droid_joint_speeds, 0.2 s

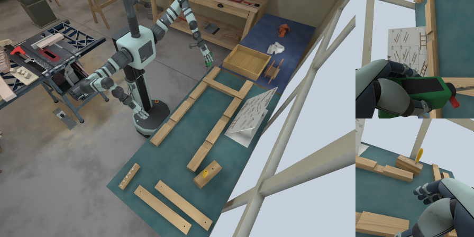R joints 141 94 67 114 72 0 -38, 450 -397 301, 16 43 -89, 94 -34 0, 80, tips 13 -7 104, 18 86 105, 3 86 105, -11 86 102. L joints 160 51 15 123 26 10 -82, 513 299 279, 34 32 -88, -77 63 -7, 36, tips 10 -20 106, 22 -68 106, 4 -70 107, -11 -91 102. Torso joints 812. Base. Camera 1020 -772 1206, -33 42 -84, 81 59 -2

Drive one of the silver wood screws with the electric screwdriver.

[0.01, 0.01, 0.01, 0.02, 0.01, 0.00, 0.01, 0.00, 0.000, 0.000, 0.000, 0.000, 0.000, 0.000, 0.000, 0.000, 0.000, 0.000, 0.000, 0.000, 0.01, 0.02, -0.02, 0.01, 0.00, 0.01, -0.02, 0.74, 0.000, 0.000, 0.000, 0.000, 0.000, 0.000, 0.000, 0.000, 0.000, 0.000, 0.000, 0.000, 0.000, 0.000, 0.000, 0.00]
